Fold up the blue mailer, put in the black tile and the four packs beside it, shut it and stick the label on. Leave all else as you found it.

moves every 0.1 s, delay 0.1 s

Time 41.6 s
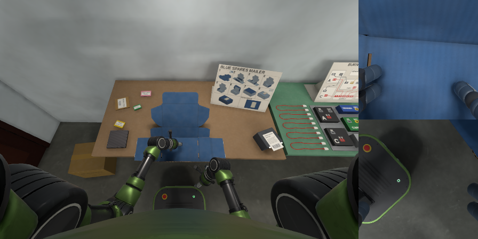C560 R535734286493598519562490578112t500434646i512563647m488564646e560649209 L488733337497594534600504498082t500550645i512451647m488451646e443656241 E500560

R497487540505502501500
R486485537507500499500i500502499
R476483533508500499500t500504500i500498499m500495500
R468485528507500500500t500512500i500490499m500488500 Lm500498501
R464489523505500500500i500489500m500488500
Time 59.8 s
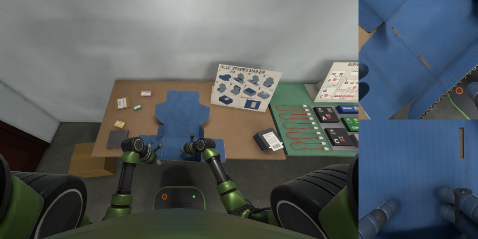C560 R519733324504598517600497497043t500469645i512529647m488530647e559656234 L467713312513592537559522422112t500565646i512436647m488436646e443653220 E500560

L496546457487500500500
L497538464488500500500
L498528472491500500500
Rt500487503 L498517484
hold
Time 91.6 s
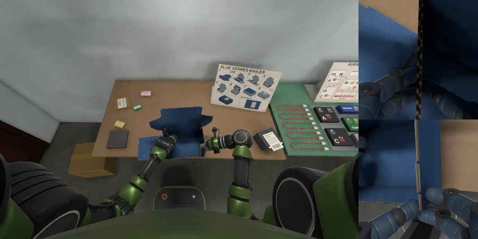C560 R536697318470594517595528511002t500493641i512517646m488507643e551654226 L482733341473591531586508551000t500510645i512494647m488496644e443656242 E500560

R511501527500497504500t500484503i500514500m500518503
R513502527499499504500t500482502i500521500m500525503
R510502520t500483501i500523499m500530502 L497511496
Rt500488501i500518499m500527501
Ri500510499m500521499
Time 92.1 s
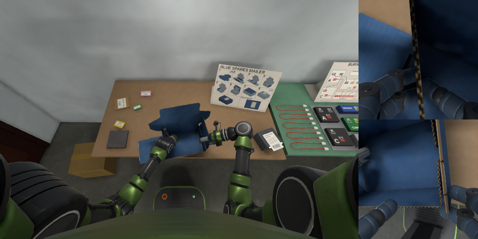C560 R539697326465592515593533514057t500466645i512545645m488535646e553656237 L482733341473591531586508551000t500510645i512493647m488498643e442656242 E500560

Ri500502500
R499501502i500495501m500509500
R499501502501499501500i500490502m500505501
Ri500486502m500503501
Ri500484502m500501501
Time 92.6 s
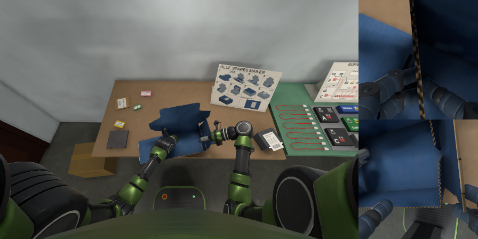C560 R539697327465592515593533514070t500462646i512554645m488545646e553656238 L482733341474591531586507551000t500511645i512493647m488498643e443656242 E500560

Ri500483502m500501501
Ri500482501m500502501
Ri500483500m500503501
Ri500485500m500504501
Ri500490499m500501500
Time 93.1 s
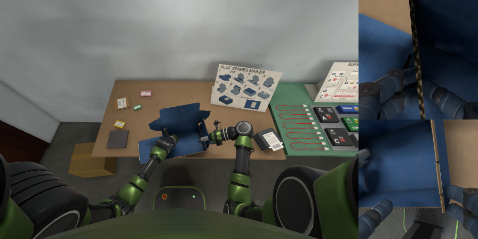C560 R539697327464592515593534514060t500462646i512536647m488542647e553656238 L482733341474591531586507551000t500511645i512493647m488498643e443656242 E500560

Rm500496499
Ri500498499m500495499
R499500499500499499500i500501500
R499501499502496495500i500502500
R498502498504492491500i500503500
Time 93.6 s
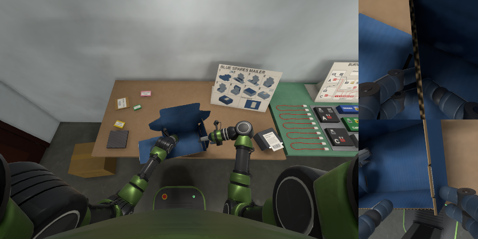C560 R539697327465592515593533515056t500462646i512532646m488538646e553656238 L482733341474591531586507551000t500511645i512493647m488498643e442656242 E500560

R497503497505489488500i500504500
R496503496505488487500i500504500
R496504495506487486500i500504500
R496504496506487486500
R497504499505488488500i500502500
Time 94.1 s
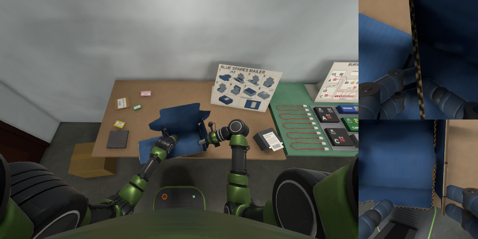C560 R539699325480596518593513533059t500462646i512538646m488538646e554656237 L482733341474591531586507551000t500511645i512493647m488498643e443656242 E500560

R497502505504491490500
R497501513503494494500
R497501520
R498501524i500499501
R499501523
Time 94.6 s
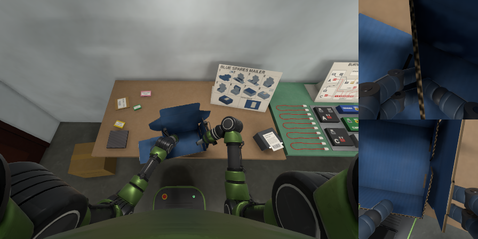C560 R538700330489597521590501544060t500462646i512540646m488538646e555656240 L482733341474591531586507551000t500511645i512493647m488498643e443656242 E500560

R499500516
Ri500498500
hold
Ri500497500
hold
R499500501500501500500t500503500i500499499m500496500
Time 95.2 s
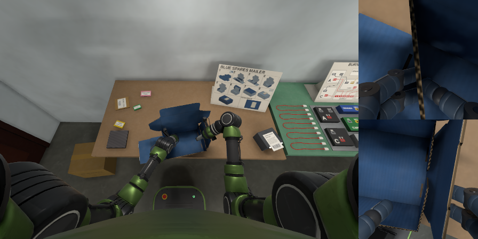C560 R538700335489597521590501544059t500462646i512540647m488538646e555656246 L482733341474591531586507551000t500511645i512493647m488498643e443656242 E500560

R498499509499503501500t500504499i500497499m500497500
R497498517499506501500t500510498i500493499m500493499
R498497526499510502500t500516496i500487498m500489498
R499498528499512503500t500520494i500483497m500484497
R505498525498512504500t500515495i500486497
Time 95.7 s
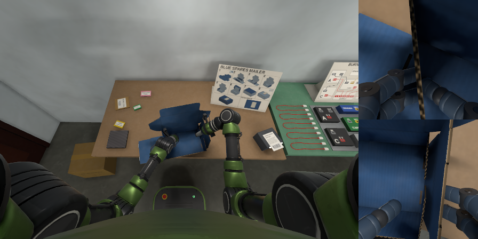C560 R537699341489597521593503536037t500476643i512531646m488528645e555656250 L482733341474591531586507551000t500511645i512493647m488498643e443656242 E500560

R510499518497510504500t500516495i500483496m500484496
R509499510498507502500t500512497i500486497m500486497
R504500502499504501500t500510498i500489498m500488498
R501500493500505500500t500507499i500491499m500491498
R501499485501508500500t500507499i500493499m500491498
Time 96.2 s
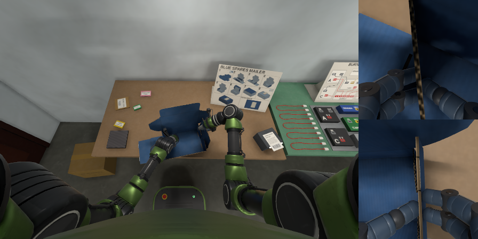C560 R540699347487597519597508524000t500494638i512512642m488511643e556656256 L482733341474591531586507551000t500510645i512493647m488498643e442656241 E500560

R501500478500510500500t500508497i500492498m500490497
R501500475500511500500t500509497i500491498m500489497
R501501475500511500500t500510496m500488496
R500501477500510500500i500491497
R499501483500507500500t500511495i500489496m500487495
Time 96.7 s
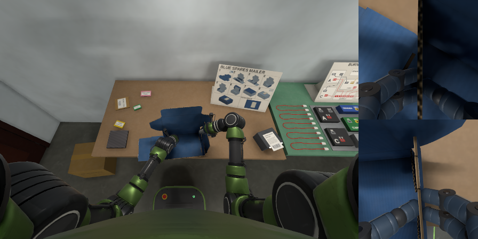C560 R541699339490597522599508509000t500495640i512511644m488510644e555656245 L482733340474592530586508551000t500510645i512494647m488496643e442656242 E500560

Rt500512495
hold
R499502498499500500500t500512494m500486494
Rt500513493i500488495m500485494
R497502498t500510495i500491496m500489495
R488500497500499503500t500503499i500497499m500496499
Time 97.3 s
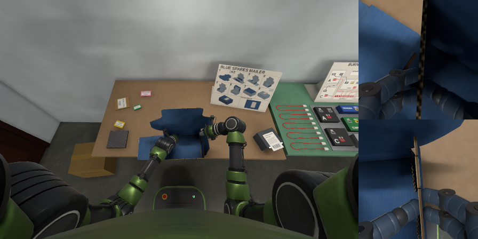C560 R541698336491597523600508504000t500496641i512511644m488511645e555656240 L482733340474592530586508551000t500510645i512495647m488496644e442656242 E500560

R478498495501499507500t500499500i500501500m500501500
R473497494503496512500t500498500i500502500m500502500
R473497494504492514500t500501499i500500499m500499499
R474499492505484509500t500500499i500500499m500500499
R473503488506477503500t500497500i500503500m500501499
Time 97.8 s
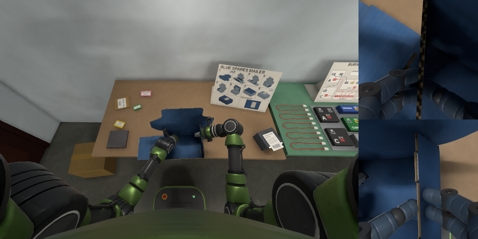C560 R532697335477594525597521511004t500493641i512514645m488515646e555656238 L482733340474592530586508551000t500510645i512495647m488496644e442656242 E500560

R472506485507472498500t500481502i500514501m500512500
R474508484508471496500t500485503i500509501m500506500
R482509484510471497500t500483503i500517501m500514500
R490511484512471498500t500492502
R496512485513472499500t500487501i500518499m500517499
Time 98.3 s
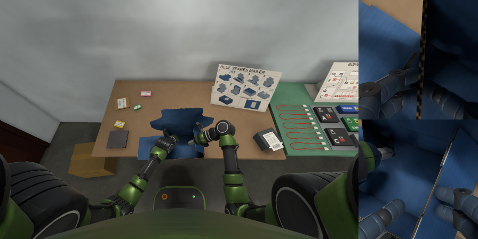C560 R522700328469591526584513552038t500474645i512531646m488529646e555656237 L482733340474592530586508551000t500510645i512495647m488496644e442656242 E500560

R497512485513472499500t500493501i500511500m500512500
R498511487512475500500t500487500i500516499m500517499
R498509489510478500500t500482500i500521498m500522498
R498506494507486500500t500483500i500520497m500522498
Ri500514498m500506501
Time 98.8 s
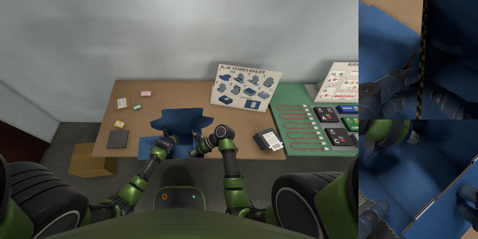C560 R520704322459586530558499581084t500455646i512557645m488555645e555656234 L482733341474592530586508551000t500510645i512495647m488496643e442656242 E500560

R499502501t500496500i500506500m500494502
Ri500499501m500490502
R499501501i500493502m500489502
Ri500487503m500488502
Ri500488502m500488502
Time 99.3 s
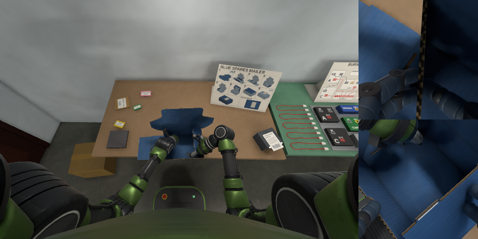C560 R520704322459586530555497583095t500448646i512562645m488557646e555656234 L482733340474592530586508551000t500510645i512495647m488496644e442656242 E500560

Ri500491501m500489501
Ri500494501m500490501
Ri500496500m500491500
Ri500498500
hold
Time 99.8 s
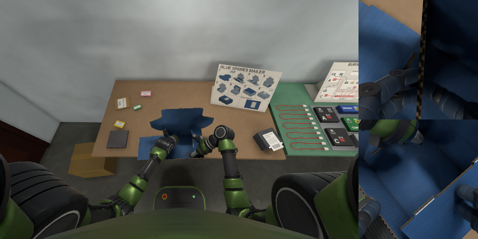C560 R520704321459586530555497583085t500448646i512551647m488550647e555656234 L482733340474592530586508551000t500510645i512495647m488496644e442656242 E500560

R499502500500499500500t500496500i500505500m500499500
R499506495503493497500t500494500i500507500m500502501
R500511490506486494500t500497500i500504500m500501501
R501516486511481491500t500491500i500509500m500510501
R502519486514480489500t500496500i500503500m500506500
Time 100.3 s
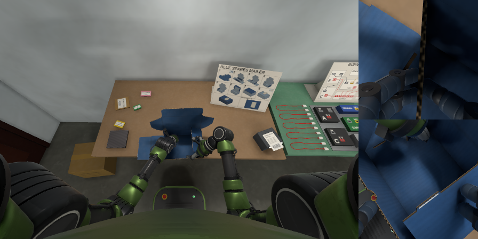C560 R521706319459586531547491588094t500443646i512556647m488554647e556655233 L482733340474592530586508551000t500510645i512495647m488496643e442656242 E500560

R502520492519484489500m500504500
R501519500521489490500t500504500i500496500m500497500
R500517508514494494500t500511500i500488500m500489500
R498514513502497498500t500501500i500498500m500499500
R496507511488501503500t500509501i500492501m500492501
